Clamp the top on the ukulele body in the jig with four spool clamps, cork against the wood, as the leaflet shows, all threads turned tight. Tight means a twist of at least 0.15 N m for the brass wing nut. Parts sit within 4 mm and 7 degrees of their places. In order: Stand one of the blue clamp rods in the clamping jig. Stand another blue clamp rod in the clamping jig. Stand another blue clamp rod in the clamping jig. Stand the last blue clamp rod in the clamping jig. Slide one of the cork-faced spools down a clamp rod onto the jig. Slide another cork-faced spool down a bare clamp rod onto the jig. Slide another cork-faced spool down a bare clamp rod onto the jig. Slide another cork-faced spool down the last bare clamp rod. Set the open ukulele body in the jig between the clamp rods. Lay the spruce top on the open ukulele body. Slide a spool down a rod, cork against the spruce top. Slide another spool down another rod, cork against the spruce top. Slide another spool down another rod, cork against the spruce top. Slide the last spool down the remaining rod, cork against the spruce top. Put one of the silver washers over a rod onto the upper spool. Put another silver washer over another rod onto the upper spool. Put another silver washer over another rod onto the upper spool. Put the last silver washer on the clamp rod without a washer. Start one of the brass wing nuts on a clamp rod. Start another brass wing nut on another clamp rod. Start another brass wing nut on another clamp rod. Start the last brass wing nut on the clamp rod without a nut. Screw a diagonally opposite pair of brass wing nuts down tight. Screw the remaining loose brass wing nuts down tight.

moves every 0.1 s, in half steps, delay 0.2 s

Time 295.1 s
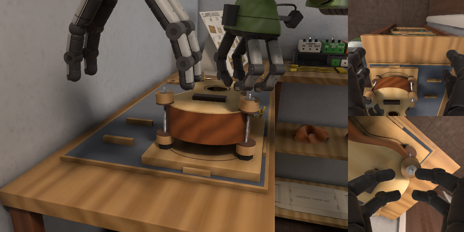C520 R530534378491600498534502406027t519478631i518521631m482518630r482482630e594494424 L489519341500600500405500531126t518571647i518429647m482429647r482571647e560482353

R529500612
R525500613
R523500612
R523500612
R523502614
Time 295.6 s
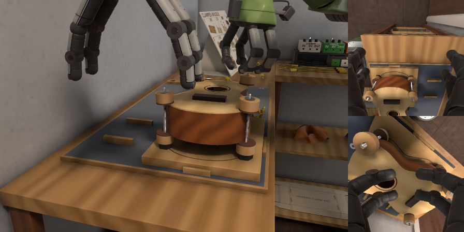C520 R537533407490599498534501406026t519479631i518521630m482521631r482479631e606498440 L489519342500600500405500531126t518571647i518429647m482429647r482571647e560482352

R521506614
R521512614
R523522612500500500500e545496523 Le498502501
R524532609
R526536607
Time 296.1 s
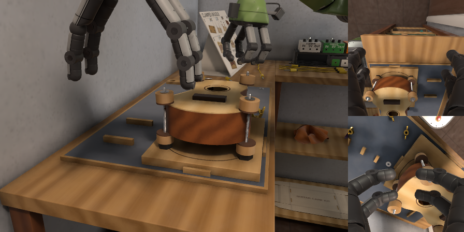C520 R543534436490600497534501406026t519479631i518521630m482521631r482479631e618500450 L489519342500600500405500531126t518571647i518429647m482429647r482571647e560482352

R529538604
R531538604
R533538603
R537536602
R541536601
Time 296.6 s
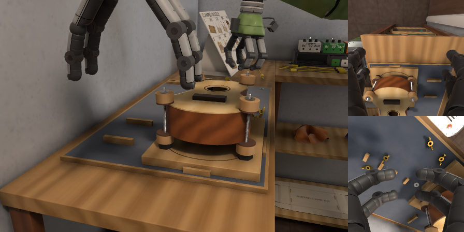C520 R550544463491599497534500406026t519479631i518521630m482521631r482479631e629501452 L489519342500600500405500531126t518571647i518429647m482429647r482571647e560482352

R544536600
R548536599
R552536596
R556536595500500500500
R559534592
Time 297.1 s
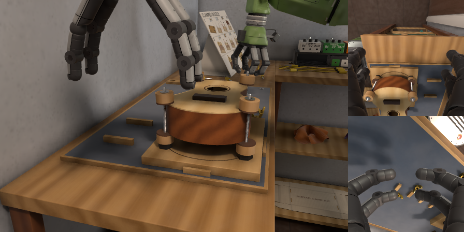C520 R561553489490599497534500406026t519479631i518521630m482521631r482479631e631503451 L489519342500600500405500531126t518571647i518429647m482429647r482571647e560482352

R560534588
R550538572
R540540552
R522526527
hold
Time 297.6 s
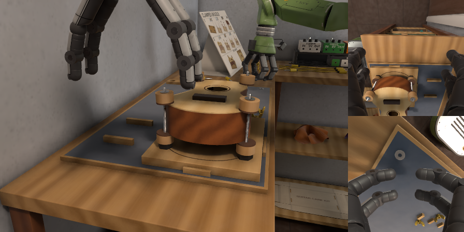C520 R575563511490599496534499406026t519479631i518521630m482521631r482479631e629504453 L489519342500600500405500531126t518571647i518429647m482429647r482571647e560482352

hold
hold
hold
hold
R502500499
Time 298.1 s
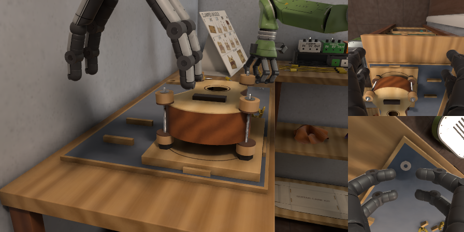C520 R576565513490599497534500406026t519479631i518521630m482521631r482479631e628505453 L489519342500600500405500531126t518571647i518429647m482429647r482571647e560482352

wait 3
R499516498e499518502
R498532499e499520502
R499530498
R500518500
hold
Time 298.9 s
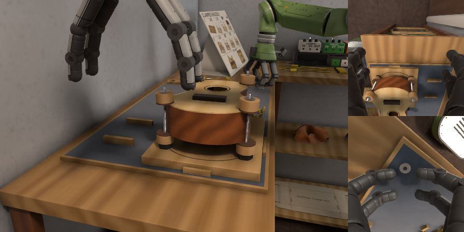C520 R576569512491599496534500406026t519479631i518521630m482521631r482479631e628508453 L489519342500600500405500531126t518571647i518429647m482429647r482571647e560483352

hold
hold
Rt500506500i500496500m500495500r500505500
hold
Ri500496500m500495500r500505500
Rt500503500i500496501m500495500r500505500
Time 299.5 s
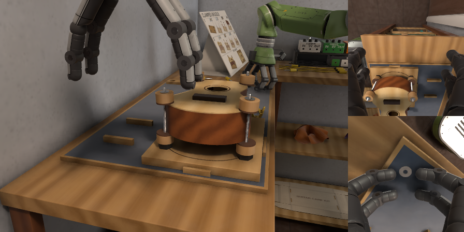C520 R576571513490599497534500406025t519480630i518521630m482520631r482480631e628508453 L489519342500600500405500531126t518571647i518429647m482429647r482571647e560483352

Ri500496501m500495500r500505500
Ri500496501m500495500r500505500
Rt500503500i500495500m500495500r500505500
R501502502500500500500t500503500i500495500m500495500r500505500
Rt500504500i500495500m500495500r500505500
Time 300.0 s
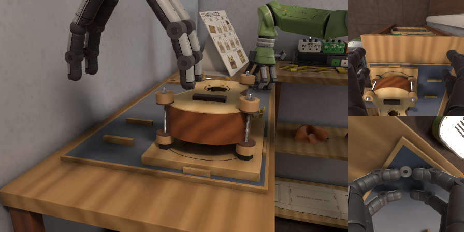C520 R576571512491599497534500406014t519486630i518516631m482513631r482487631e628508453 L489519342500600500405500531126t518571647i518429647m482429647r482571647e560483352

Rt500499500i500499500m500495500r500505500
Rt500500499i500497499m500499499r500501499
Rt500502498i500494497m500497497r500503497
R502500501t500503498m500496496r500504496
R502496501t500504498i500494497
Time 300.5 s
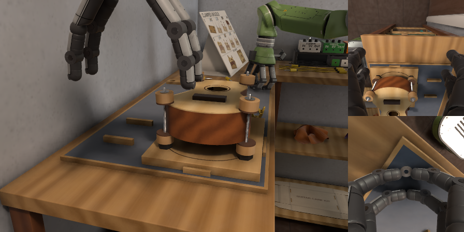C520 R576571512491600497534500406011t519487630i518514631m482507631r482493631e628508453 L489519342500600500405500531126t518571647i518429647m482429647r482571647e560483352

R502490501m500496498r500504498
R502482499
R501474498
R499462496
R484458479
R463462452
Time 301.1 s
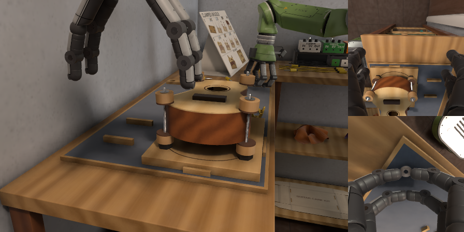C520 R576568512491600497534500406011t519487631i518514630m482506629r482494629e628507453 L489519342500600500405500531126t518571647i518429647m482429647r482571647e560483352

R447466429
R440466420
R438466419
R437466417
R437466417
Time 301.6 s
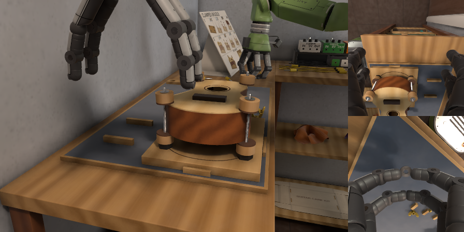C520 R565558500491600497534501406011t519487631i518514630m482506629r482494629e630505452 L489519342500600500405500531126t518571647i518429647m482429647r482571647e560483352

R437466417
R438466419
R436466420
R436466420
R437464417
